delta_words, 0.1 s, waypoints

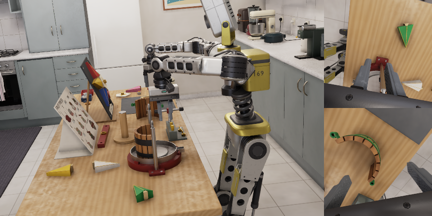R -95 562 2357, 0 100 0, 66 0 75, 110. L -25 484 1457, 0 100 0, -100 0 -8, 27. Base. Camera 776, -2 29 96, 100 8 0

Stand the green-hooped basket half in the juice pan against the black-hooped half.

R down 15 tipaway 0 close 35 L right 1 tipaway 0 B500500500
